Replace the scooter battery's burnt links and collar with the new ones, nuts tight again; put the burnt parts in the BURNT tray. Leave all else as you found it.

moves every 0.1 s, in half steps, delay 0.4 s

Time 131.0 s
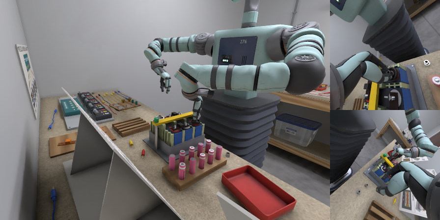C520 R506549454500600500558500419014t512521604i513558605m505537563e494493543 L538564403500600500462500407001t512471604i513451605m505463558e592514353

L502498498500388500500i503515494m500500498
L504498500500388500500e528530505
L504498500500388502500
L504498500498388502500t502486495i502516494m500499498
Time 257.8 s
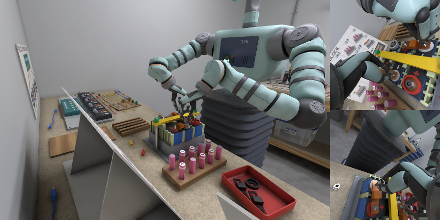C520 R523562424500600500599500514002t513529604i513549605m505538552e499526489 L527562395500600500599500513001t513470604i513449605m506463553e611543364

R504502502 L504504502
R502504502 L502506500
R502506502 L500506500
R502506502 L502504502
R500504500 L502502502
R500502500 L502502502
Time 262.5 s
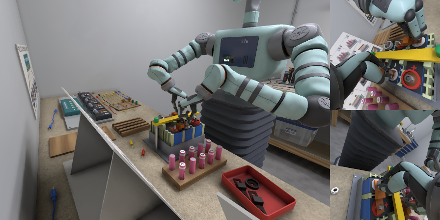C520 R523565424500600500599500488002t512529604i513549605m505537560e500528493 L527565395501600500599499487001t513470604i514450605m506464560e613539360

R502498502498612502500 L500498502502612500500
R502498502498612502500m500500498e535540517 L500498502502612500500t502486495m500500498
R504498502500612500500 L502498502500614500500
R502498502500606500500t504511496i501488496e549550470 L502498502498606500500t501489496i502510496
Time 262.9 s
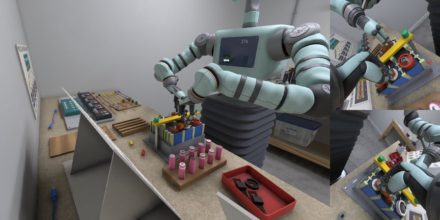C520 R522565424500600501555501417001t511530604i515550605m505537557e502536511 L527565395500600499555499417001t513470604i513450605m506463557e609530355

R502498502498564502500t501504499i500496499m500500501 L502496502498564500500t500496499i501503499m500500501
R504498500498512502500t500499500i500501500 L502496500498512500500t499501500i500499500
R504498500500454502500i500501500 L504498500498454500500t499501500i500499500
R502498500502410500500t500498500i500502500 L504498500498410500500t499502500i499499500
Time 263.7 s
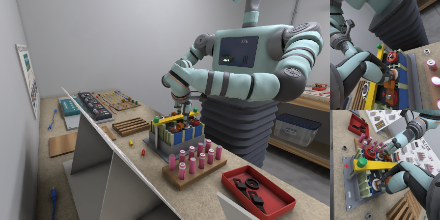C520 R523565425500600501481501402004t511528604i515552606m505537556e512546514 L527565395500600500481500402004t513472604i513448605m506463556e589522362

R500496500500386498500t501498500i499501500m500500503 L502498502500388502500t500502500m500500503
R502494500500388498500t501503500i498497499m500500506e485464416 L502496502500388502500t500497500i499502500m499500507e532530511
R504496500500388500500t501505500i498495500 L504498502500388502500t500495500i500504500
R504496502500396500500t501505500i499495500 L504498502500396502500
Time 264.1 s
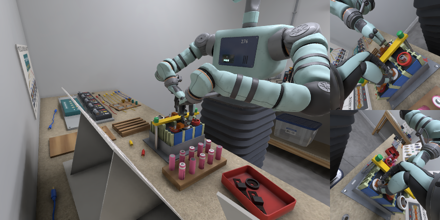C520 R523565424499600501561501421009t511524604i515555606m505537556e503536513 L527565395501600499562498421008t513475604i513446605m506463556e606529355

R502496502500438500500t501502500i500495500 L502496502500436502500t500496500i500504500
R500496500t501503499i501497499 L500496502t500498499i500503499
R500498502500496502500t501509497i501491497m500500498 Lt501492497i501508497m500500498
R500498502500506502500t501515495i502486494m500500497 L500498502498506500500t501486495i502513495m500500497
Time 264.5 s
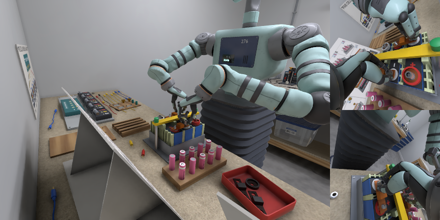C520 R523565424500600500600500495006t512526604i513553606m506537562e499528497 L527565395501600500600499494005t513473604i513448605m505464562e613536357

R502498502502548500500t501515495i502485494 L500498502500546498500t502485495i503514495e507482482
R502498502502590500500t502515495i503485494m500500497 L502498502500592498500t501485494i502513495m500500497
R500498502500608500500e509542584 L500496502500610500500t502485495
R500498504498612500500m500500497 L500496502500612500500m500500497e477466485
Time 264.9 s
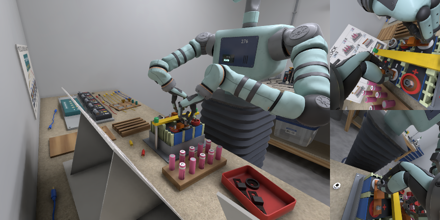C520 R523565424500600500599500512003t513528604i513550605m506537561e499525490 L527565395500600500599500512002t513472604i513450605m505463562e612539360

R500498504498612502500e519534573 L500496500502612500500
R500498502500612500500 L500496502502612500500
R500498502500612500500m500500498e525534539 L502498502500612500500t501486495m500500498
R502498504500610502500 L502496502500614500500
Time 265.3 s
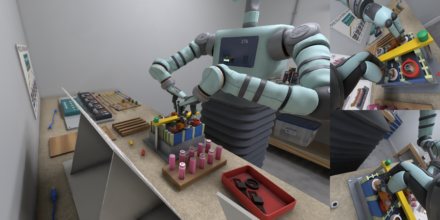C520 R523565424500600501585501447002t512529604i514549605m506537558e499531503 L527565395501600499585499448001t513470604i513450605m505463558e613532354

R502498502500612502500e542548490 L502496502502614500500
R502498502498606502500t503511496i501489496m500500499 L502496502500604500500t501490496i502511496m500500498
R504498502498564502500t501504499i500496499 L502496502500562500500t500496499i500504499m501500500
R504498500500512502500t500499500i500501500m500500501 L502496502500512500500t500501500i500499500m500500501
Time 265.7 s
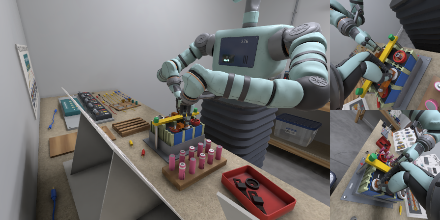C520 R523565424500600501515501401001t511529604i515549605m506537556e504538516 L527565395500600499515499401001t513470604i513450605m505463556e601526356

R504498500502454502500t500499500i500501500 L504496502498454500500t500501500
R502498500502408500500t500498500i500502500e455454528 L504498500498408500500t500501500i500498500e569538465
R500498500500390500500t500498500i500502500 L502498500500392500500t500502500i500497500
R500496500498388500500t500497500i500503500e462454495 L502498500500388500500i500497500
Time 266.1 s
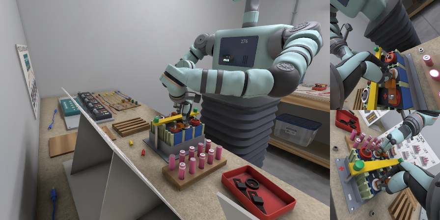C520 R523565424500600500457500410002t511529604i514550605m506537554e512547512 L527565395500600501457501410002t514471604i513449605m506463555e585519363

R500496500500388500500i500502500 L504498498500386502500
R502496500500386498500e476466447 L504496500500388502500i499500500e569524483
R502496500500386498500t501499500i499501500m500499503 L504496500502390502500t500502500m500500502
R502496500500386498500t502503500i499498500m500499507 L502498502500388502500t500498500i500501500m500500507e532528507
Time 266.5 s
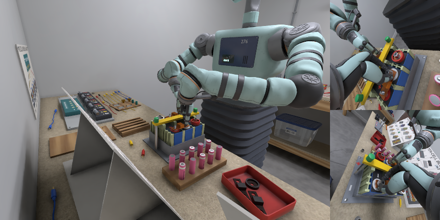C520 R523565424499600501522501403006t511526604i514553605m506537556e505539516 L527565395501600499522499402006t513474604i513447605m505463556e597525357

R504496502500388498500t502504500i499496500 L502498504500388502500t499496500i500504500
R504496502500396500500 L502496502500396502500
R502496502500436500500t500499500i500495500 L502494502500436502500t500498500i501504500m500500501
R502496502500478500500t500503499i500496499 L502494502498478502500
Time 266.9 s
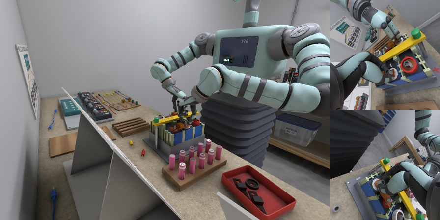C520 R523565424499600500589501454008t511524604i514555605m506537557e499531506 L527565395501600499588499453008t513475604i513446605m505463557e612530353

Rt500509497i501491496m500500498 Lt501493498i501505498m500500499
Rt501515495i502486494m500500497 L502498504500500500500t501487496i501511496m500500497
R502498500502508502500t501511496i502490496 L502498502500508500500t501484494i502515494
R502496500502548502500t501505499i500496499m500500497e501522534 L500498502500548498500m500500497e509482484
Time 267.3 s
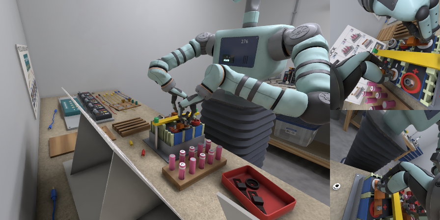C520 R523565424501600500599500513005t513527604i513551606m506536563e498524491 L527565395500600500599500512004t512473605i513449605m505463562e612536358

R500496502500590500500i501496499m500500497 L500498502500592498500m500500497
R498496502500608500500 L500498502500610500500
R498498502500612500500t501507498i501495498m500500497 L500498502500610500500m500500497e478468487
R500498502498612502500t501508498i501493498e515532576 L500496502502610500500t502485495
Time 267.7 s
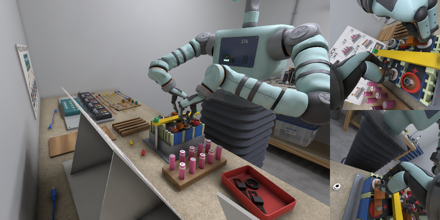C520 R523565424500600501600500506002t513528604i513549605m506536560e498524490 L527565395500600500600500505001t513470604i513450605m505463560e612536358

R500498504498612502500t502509497i501491497m500500497 L500496502502612500500
R502498504498612500500t502510497i502489496e524532541 L500498502502614500500m500500498
R502498502500612500500t502512496i502487495m500500498 L502498502500614500500
R502498502500612500500t502513495i502486494m500501498e538546489 L502496504500612500500
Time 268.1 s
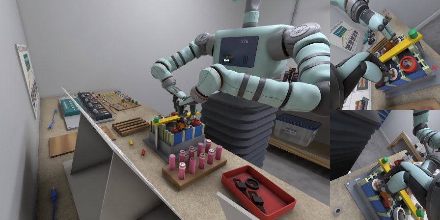C520 R523565424500600502572501430003t512528604i514550605m506537556e499531507 L527565395501600499572499430001t512470604i513450605m505463557e611528352

R502498502498604502500t502510497i501489496m500501499 L502496504500604500500t501489496i502511496m500500499
R502496502498564502500t500503499i500497499m500500501 L502496502500564500500t500496499i500504499
R502496500500514502500t500499500i500501500 L504496502498512500500t500501500i500499500m500500501
R504498500502464502500t500499500i501502500 L504498502498452500500i500499500
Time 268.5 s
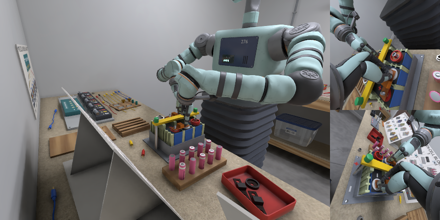C520 R522565424501600501494501400002t512529604i514550605m506537554e503537516 L527565395500600500493500400001t513470604i513450605m505463555e596523357

R502498500502426502500t500498500i500502500 L502498500498408500500t500501500i500498500
R502498500500412500500t500498500i500502500e465456521 L502498500500392500500t500501500i500497500e583538463
R502496500500408500500 L504498500500388502500t500502500i500497500
R500496500500408500500i500502500m500500502e474466489 L504498500500386502500t500502499
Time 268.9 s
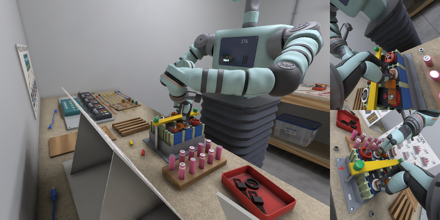C520 R523565424500600500462500407004t512527604i513551605m506537554e509544513 L527565395500600500463500407004t513472605i513449605m505463555e585518362

R500496500500410498500t500501501i499499501m499500508 L502496500500386502500i499500500e567520482
R502496500500410498500t500503501i499497501 L502496502502388502500t501502500i499500500m500501502
R500496500500416498500t500504500 L502496502502390502500t501498500i500501500m500501507e530526505
R500496500500450500500t500502499i500497499m500500502 L504498504500388502500t500497501i500504501m500500507
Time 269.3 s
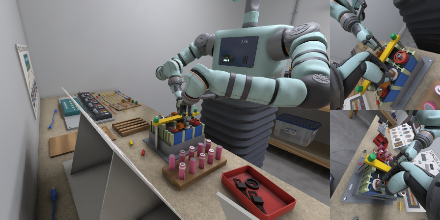C520 R523565424499600501527501404007t512526604i514553605m506537554e502535517 L527565395501600499543498410007t512474605i513446605m505463555e602525354

Rt501506498i501493498m500500499 L504496504500396502500i500504500
R502498504500498500500t501512496i502488495m500500497 L502494502500436502500t500496500i501505500
R502498504500504500500t502517494i503484494 L500496502t500498499
R502496502500536500500m500500497 Lt501492497i502509497m500500498
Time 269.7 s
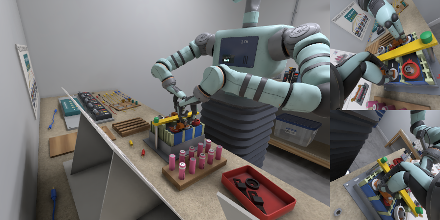C520 R522565424500600500578500438004t513527605i513551606m505537562e498529509 L527565395501600500596499474007t513474604i513446605m506464559e613529352

R502496502500574500500m500500497e512518542 L502498502498506500500t501486495i502514494m500500497
R502498504500588502500 L502498502498546498500t502484495i502515494
R502498504500590502500m500500497 L502498502500592498500m500500497e513464472
R502498502500590500500t504515495e523530517 L502498500502610500500t502485495
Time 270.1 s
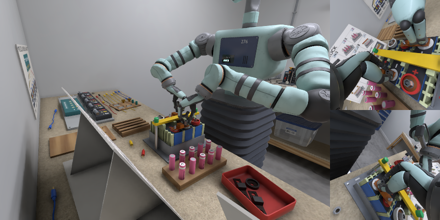C520 R523565424500600501577501436001t513529604i514550605m505537560e498529508 L527565395500600500599500513003t513473604i513449606m506463562e611534356

R502498500498590500500 L502498500502612500500m500500497
R502498502498592502500m500500498 L500498500502612500500i503515494e458478502
R502498502500586502500t504512496i501489496 L500496502502612500500
R502496502500550502500t501504499i500496499m500500499 L502496502502612502500m500500498
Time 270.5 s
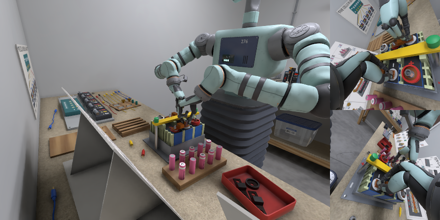C520 R523565424500600501521501402001t511530604i514550605m505537556e500532516 L527565395501600499594499467001t513471604i513450605m506463559e613530353

R502496502500508502500t500499500i500501500m500500501 L502498502502614500500
R502498502502454500500i500502500 L502496504500614500500
R502500502502408500500t500499500i500502500 L502496504500604500500t501490497i501512496m500500498
R502498502500392500500t500498500i500502500e465450519 L502496502500562500500t500496499i500504499m500500499
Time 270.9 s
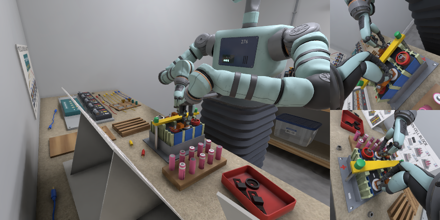C520 R522565424500600500459500409001t511529604i514549605m505537554e506541513 L527565395501600500537499407001t513470604i514450605m506463557e604524353

R502496500498390498500t500496500i500503500 L502496502498512500500t500500499i500499500m500500501
R502494498498388498500t500497500e477464473 L504498500498454500500t499501500i500498500
R502494498500388498500 L504498500498408500500t499501500i500498500
R504496498500388498500m500500501 L504496498500390500500t500501500i500497500
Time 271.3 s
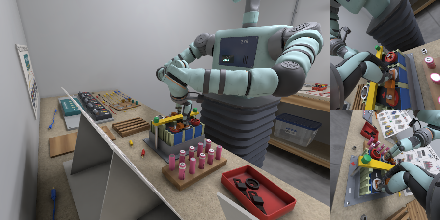C520 R523565425499600502501502400005t511527604i514552606m505537555e503536516 L527565395500600501460501409002t513471604i514450605m506463554e587518361

R504496498500388498500t502503500i499497500m500500507e493478416 L504498498500388502500t501503500i500497500e585530465
R504494500500388498500t502505500i499495500 L504498500500388502500
R504494502500396500500 L504496500500388502500e567516480
R502496500500436500500t501504500i500495500m500500502 L502496502500388502500m500500503
